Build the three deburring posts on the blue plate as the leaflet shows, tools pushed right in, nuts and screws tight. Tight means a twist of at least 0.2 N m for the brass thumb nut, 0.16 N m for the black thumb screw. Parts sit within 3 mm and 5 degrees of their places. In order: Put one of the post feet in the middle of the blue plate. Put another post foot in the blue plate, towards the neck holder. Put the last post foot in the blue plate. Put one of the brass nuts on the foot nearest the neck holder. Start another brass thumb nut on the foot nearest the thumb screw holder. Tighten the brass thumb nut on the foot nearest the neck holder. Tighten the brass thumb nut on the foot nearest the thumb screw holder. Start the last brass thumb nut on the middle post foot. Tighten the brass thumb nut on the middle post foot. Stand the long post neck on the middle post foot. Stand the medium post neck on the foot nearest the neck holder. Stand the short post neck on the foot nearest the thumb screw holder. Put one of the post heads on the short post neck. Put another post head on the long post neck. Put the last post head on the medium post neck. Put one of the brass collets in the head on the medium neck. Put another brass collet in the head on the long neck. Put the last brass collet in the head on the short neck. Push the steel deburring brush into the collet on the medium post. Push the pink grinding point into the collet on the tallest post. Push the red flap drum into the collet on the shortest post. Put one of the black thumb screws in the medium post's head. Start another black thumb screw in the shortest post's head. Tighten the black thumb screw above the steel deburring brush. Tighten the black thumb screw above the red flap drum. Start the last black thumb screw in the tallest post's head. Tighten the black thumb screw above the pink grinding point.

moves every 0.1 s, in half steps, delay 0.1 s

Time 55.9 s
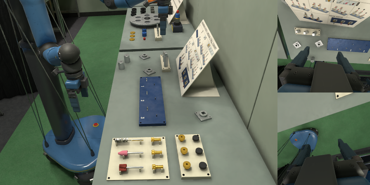C534 R428642448500600500487500401094e383607510 L524604550500600500487500401094e457570586

hold
B501497503
B505489510
L500500498 B510478519
B515467527
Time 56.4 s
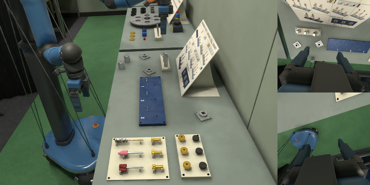C534 R433641446500600499490499400094e386607505 L526603551500600500490500400094e458570584

B519458535
B523451541
B525446546
B526443549
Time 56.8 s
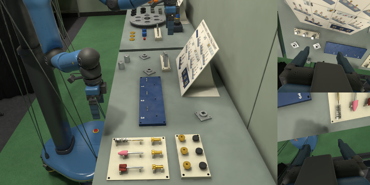C534 R455642432500600500502500400094e401607486 L535604547500600500502500400094e463570574

B527443550
B527444548
B525448544
B521454540
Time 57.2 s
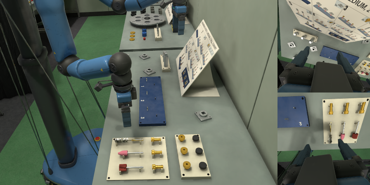C534 R484642421500600500517500401094e423607467 L546604546500600500517500401094e471570562

B517462533
B513470526
B509481517
B504492507
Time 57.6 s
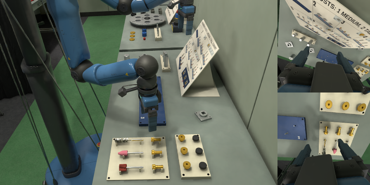C534 R501643417500600500525500403094e435607458 L552604546500600500525501403094e476570557

hold
hold
hold
hold
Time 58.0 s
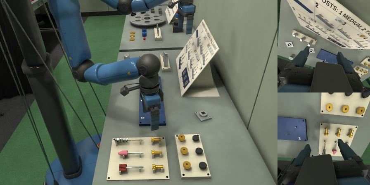C534 R500642418500600500525500403094e436607458 L551604548500600500525500403094e476570557

hold
hold
hold
hold
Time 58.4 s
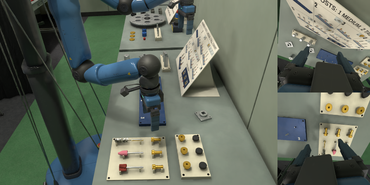C534 R501642417500600500525500403094e436607457 L552604547500600500525500403094e476570556

hold
L492512503500498500488
L486530504
L478552505500496500500
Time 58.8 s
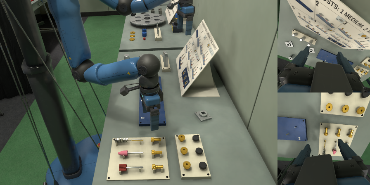C534 R500642417500600500525500403094e436607458 L550607548500600500526500403092e474572557

L471568508500494500500
L459580511500494500500
L449582514500492500500
L436572518500488500500
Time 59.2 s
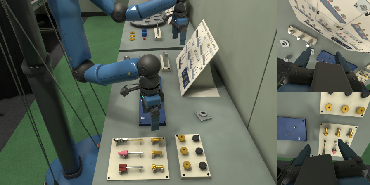C534 R500642417500600500525500403094e436607457 L542624550500600500531500405082e464583559

L424556521500486498500
L412538525500484500500
L409526527500484500500
L414536525500484500500
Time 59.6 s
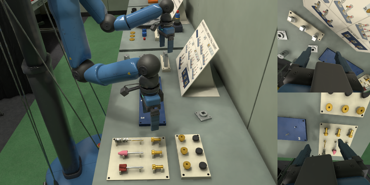C534 R500642417500600500525500403094e436607457 L524633555501600500542500409082e446596562

L422556522500486502500
L436572518500488502500
L449582514500490500500
L461584511500492500500
